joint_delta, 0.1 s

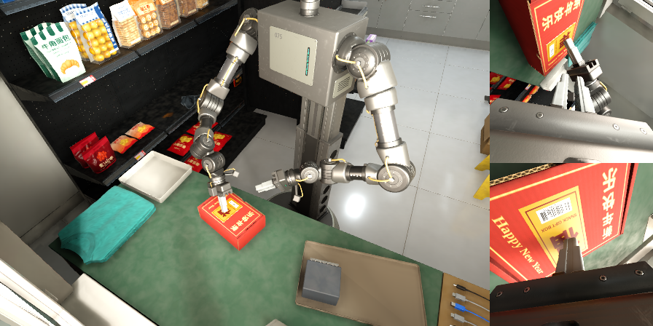R joints 40 10 -63 67 -46 -32 107, 530 17 93, 21 45 -87, -8 89 44, 0. L joints 12 40 -81 111 32 -18 -45, 397 94 179, 72 -59 -36, 47 4 88, 12. Torso joints 929. Base. Camera 931 678 1073, -45 -57 -69, -74 67 -6

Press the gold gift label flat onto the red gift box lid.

R485512501539495481514501 L500500500499500501501500 B500500500
